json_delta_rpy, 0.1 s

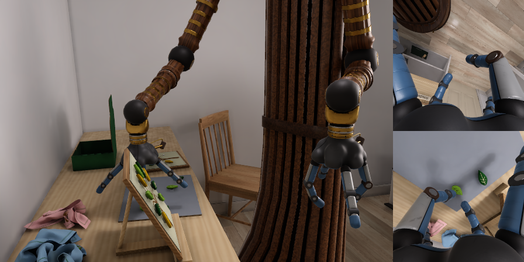R 591 -148 74, 0 0 -100, 54 84 0, 25, tips 0 -22 179, 146 0 157, 0 22 179, -146 0 157. L 302 396 143, 0 0 -100, -73 68 0, 56, tips 0 38 179, 146 0 157, 0 -38 179, -146 0 158. Base. Camera 1084 837 545, -58 -78 -23, -80 60 -3

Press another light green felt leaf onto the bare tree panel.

{"right": {"grip": 0.14, "thumb": {"thumb_x": 0.0, "thumb_y": -2.4, "thumb_z": 0.0}, "middle": {"middle_x": 0.0, "middle_y": 2.4, "middle_z": 0.0}}}
